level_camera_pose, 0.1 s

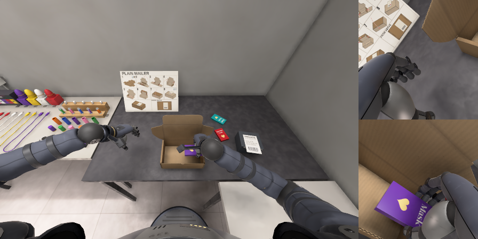R 90 556 296, 0 100 0, -2 0 100, 51, tips 15 13 125, 21 78 125, 4 79 125, -12 79 122, -27 75 109. L -244 530 328, 0 100 0, -41 0 -91, 70, tips 15 -4 124, 21 -89 126, 4 -89 125, -12 -90 122, -28 -92 108. Base. Head 0 48. Camera 672, 0 74 67, 100 0 0
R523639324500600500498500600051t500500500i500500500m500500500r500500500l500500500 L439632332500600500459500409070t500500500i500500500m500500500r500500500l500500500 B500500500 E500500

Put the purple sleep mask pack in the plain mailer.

R509640326500600500500500600035t500514498i500492499m500497499r500498499l500501500 Lm500501500
